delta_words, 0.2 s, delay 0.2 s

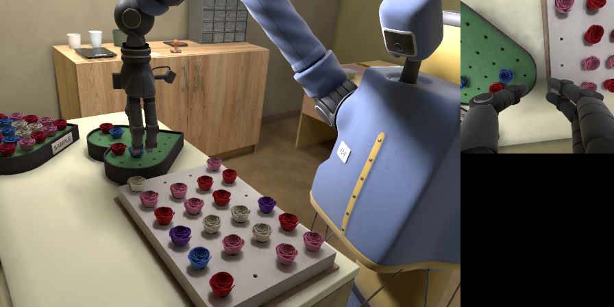R -180 355 756, 1 100 -2, 43 -2 -90, 36, tips 0 -30 177, 15 28 178, -15 28 178. Base. Camera 1256, 3 44 90, 100 -8 0

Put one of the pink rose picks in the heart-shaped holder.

R right 33 down 3 near 94 cw 2t500500500i500500500m500500500 B500500500
